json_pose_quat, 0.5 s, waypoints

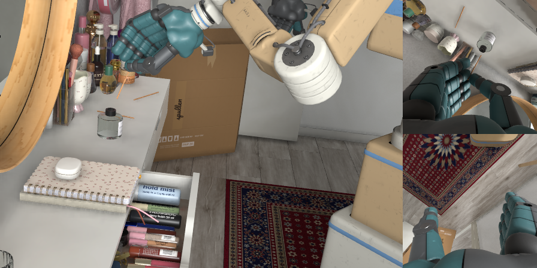R 662 -241 93, 0 0 -100, 0 100 0, 156, tips 0 -96 181, 43 93 184, 14 93 184, -14 93 184, -43 93 184. L 471 539 195, 58 50 -64, -81 37 -45, 0, tips 0 11 180, 43 -10 183, 14 -10 183, -14 -9 183, -43 -9 183. Camera -623 1373 605, 66 -65 -39, -67 -74 11
{"right": {"position": [0.662, -0.241, 0.093], "rotation": [0.001, 0.000, -1.000, 0.001], "gripper": 0.156, "thumb": [0.000, -0.096, 0.181], "index": [0.043, 0.093, 0.184], "middle": [0.014, 0.093, 0.184], "ring": [-0.014, 0.093, 0.184], "little": [-0.043, 0.093, 0.184]}, "left": {"position": [0.471, 0.539, 0.195], "rotation": [0.423, -0.562, 0.710, 0.019], "gripper": 0.000, "thumb": [0.000, 0.011, 0.180], "index": [0.043, -0.010, 0.183], "middle": [0.014, -0.010, 0.183], "ring": [-0.014, -0.009, 0.183], "little": [-0.043, -0.009, 0.183]}}

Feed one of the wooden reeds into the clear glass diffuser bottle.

{"left": {"position": [0.464, 0.560, 0.187], "rotation": [0.410, -0.667, 0.619, -0.060], "thumb": [0.000, 0.009, 0.179], "index": [0.043, -0.008, 0.182], "middle": [0.014, -0.009, 0.182], "ring": [-0.014, -0.008, 0.182], "little": [-0.043, -0.008, 0.182]}}
